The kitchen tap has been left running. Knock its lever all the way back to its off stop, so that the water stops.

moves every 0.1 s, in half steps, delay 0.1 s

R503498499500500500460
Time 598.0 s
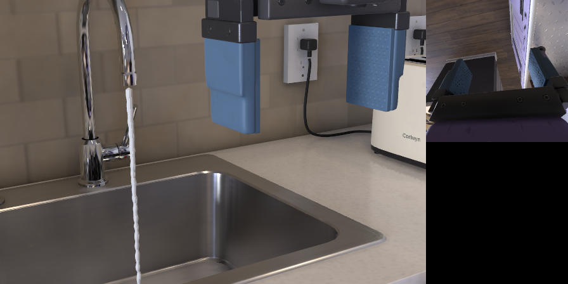C515 R514520345500600500587500550094e594416383

R499502515502496501460
R495508541504490501460
R492512567505482504460
R490516590507478505460
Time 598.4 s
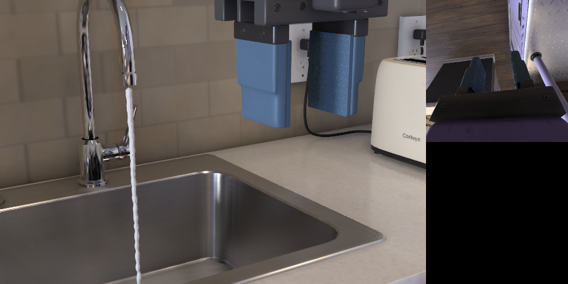C515 R513522354499600502583500556023e595415385

R488520600509476505477
R485520603509474505500
R485518601509474505500
R485520601509474505500
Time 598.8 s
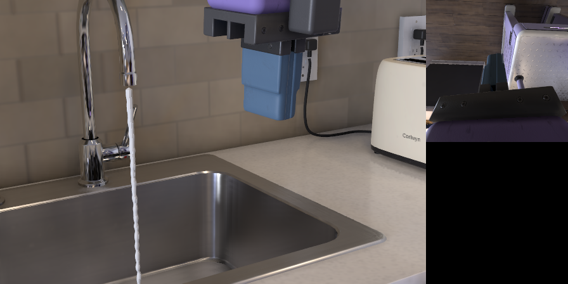C515 R509527376494600507570499571000e595415389

R485520601509474505500
R484520599509476504500
R483520601509476505500
R483520601509474505500
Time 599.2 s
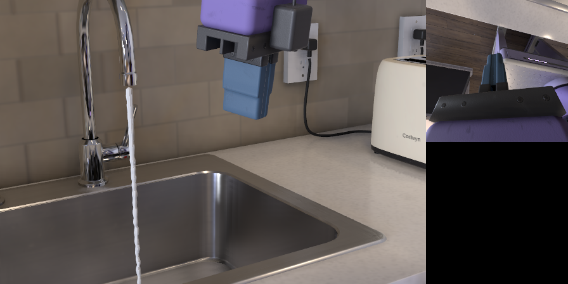C515 R506532399489599512555497583000e592416393

R483520601509474505500
R482520600509474505500
R482520600511474506500
R482520600511474506500
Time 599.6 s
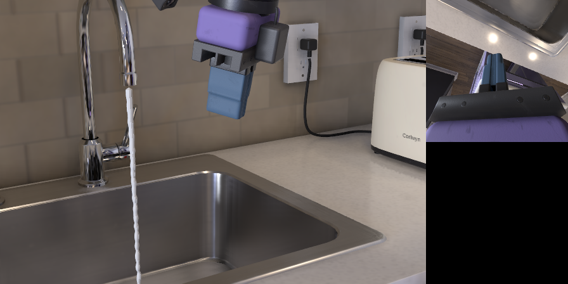C515 R502536421483597515538493592000e586417399

R480520599509476505500
R479520601509476505500
R479520601509474505500e465516542
R478520599509474505500e466520549
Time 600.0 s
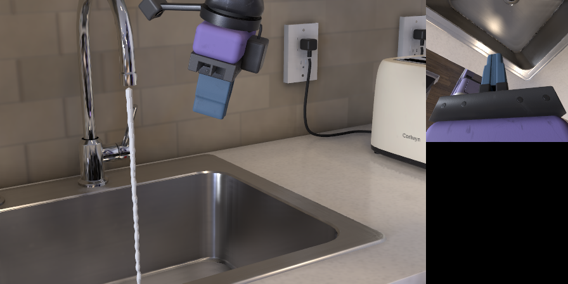C515 R497541443476596517520488597000e578421408

R476520598509474505500
R477522596509474505500
R477522596509474505500
R474522597509474505500
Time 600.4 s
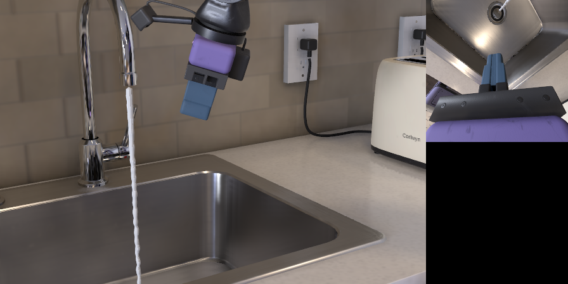C515 R491547465469594517501482598000e573426423

R473522595509474505500
R471522594509474505500
R467524592509476505500
R463526593508476507500
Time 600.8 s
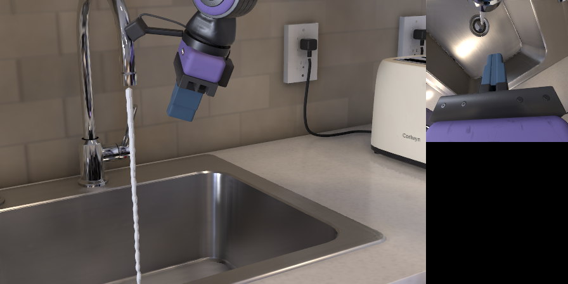C515 R485552486463591516483476595000e570435442

R459526587508474507500
R455526586509474505500
R453524568509478505500
R459520547505484504500
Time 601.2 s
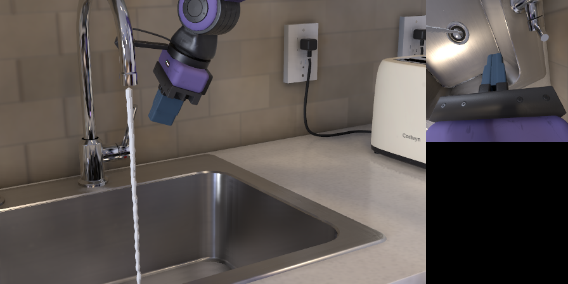C515 R475558505457589514466470589000e568447461

R472512524503490503500
hold
R499498497
hold
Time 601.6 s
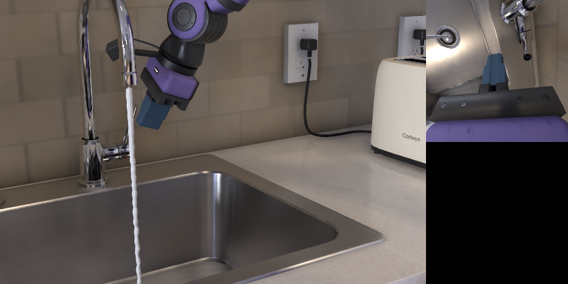C515 R471560508455588513463468587000e568452465

R501498498
hold
hold
R500496496
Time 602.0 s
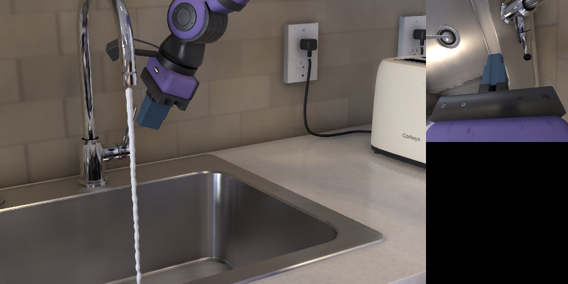C515 R471560508455588513463468587000e567452465

hold
R501496496
hold
hold
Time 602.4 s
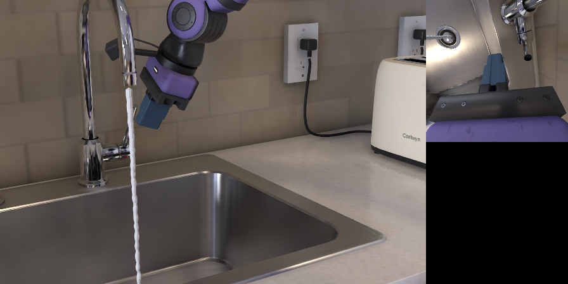C515 R471560508455588513463468587000e567451465

R491498512
R481498527
R476496536
R474494541
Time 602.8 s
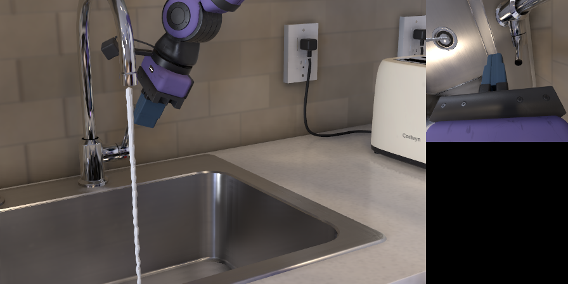C515 R468560513455588513463468587000e566455467

R474494541
R474494546
R478492536
R482494530
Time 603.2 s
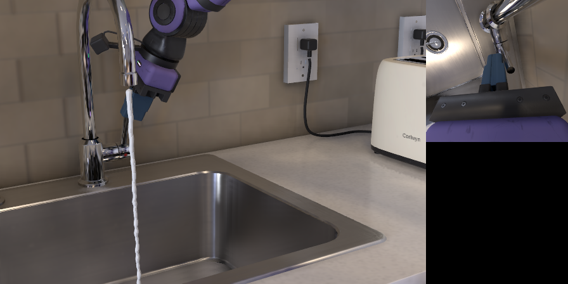C515 R462559521455588513463468587000e563461471

R488496521
R492498514
R495498509
R499498504
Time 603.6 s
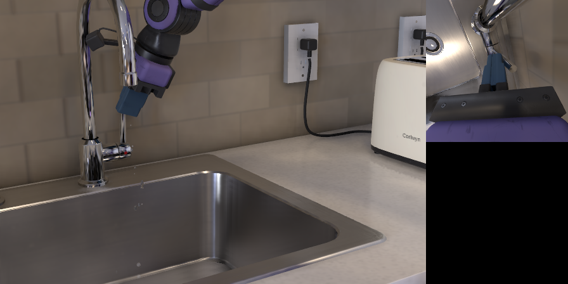C515 R461558524455589512462469587000e562463473

R505498491
R513498477
R520498465
R523496462
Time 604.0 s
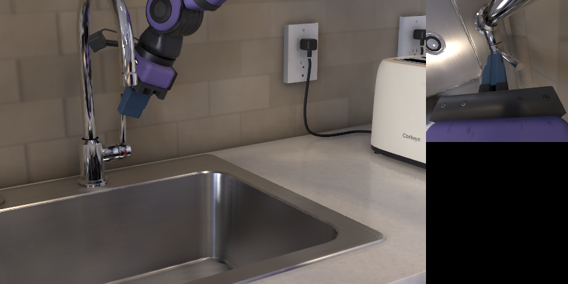C515 R463558520455588513463468587000e564460471

R516498474
hold
hold
hold
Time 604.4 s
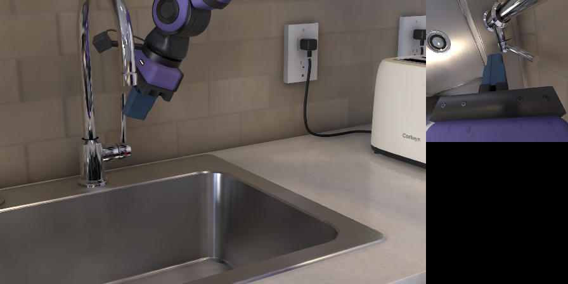C515 R465558517455588513463468587000e565458469

R524490477500500500540
R546484457500500500540
R564472449502500501540
R577466450500500500540
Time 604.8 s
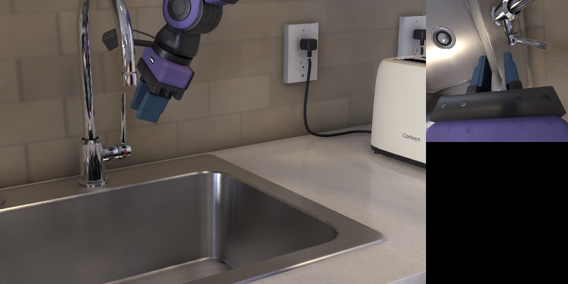C515 R473555510455588514463468587041e571449465

R582458454500500500540
R584454459501500498533
R582450465
R581450471
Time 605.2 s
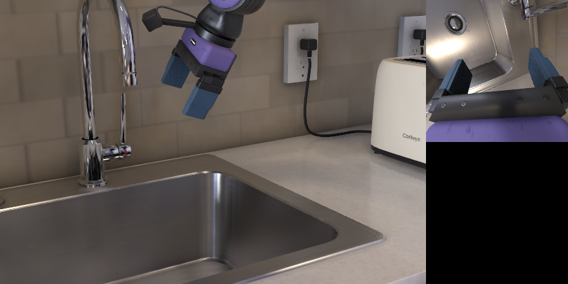C515 R491546501455588514463467587094e585436456

R567458480498498499500
R548468486
R524482492
hold
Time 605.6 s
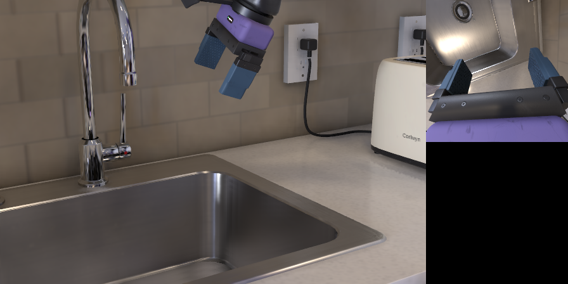C515 R502539498455588513462468587094e595430452

hold
hold
hold
R503498499
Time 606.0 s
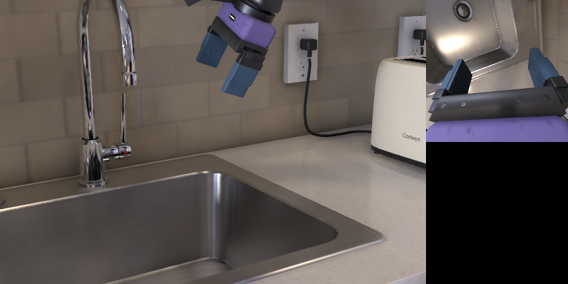C515 R502539498455588513462468587094e595430452

hold
R503498499
hold
hold
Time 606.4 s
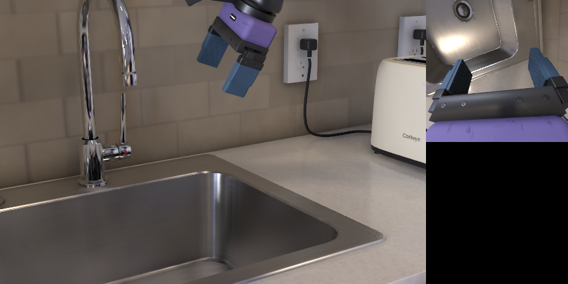C515 R502539498455588513462468587094e596430452

hold
hold
hold
hold
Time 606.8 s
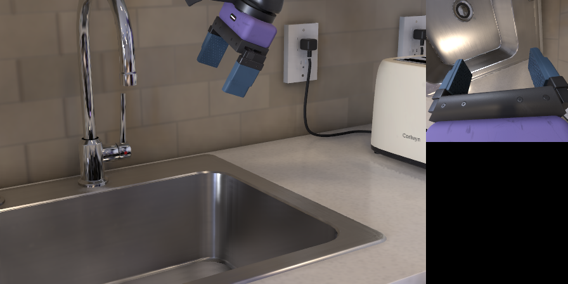C515 R502539498455588513462468587094e596430452

hold
R501498498
hold
hold
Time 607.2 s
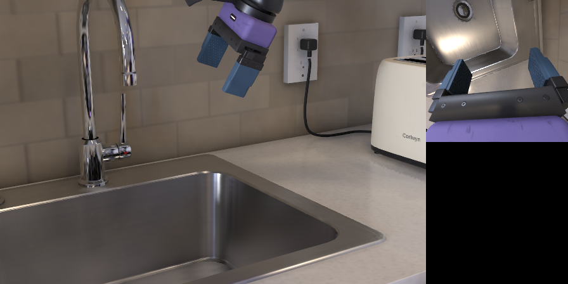C515 R502539498455588513462468587094e596430452

hold
hold
hold
hold
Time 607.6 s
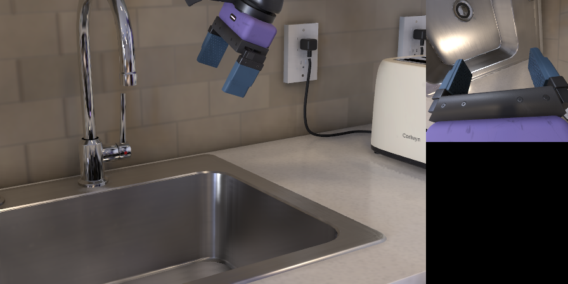C515 R502539498455588513462468587094e596430452

hold
hold
hold
hold
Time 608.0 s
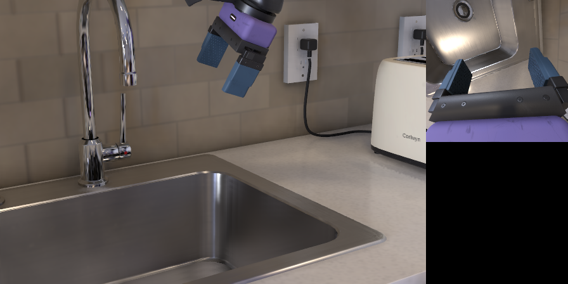C515 R502539498455588513462468587094e596430452

done
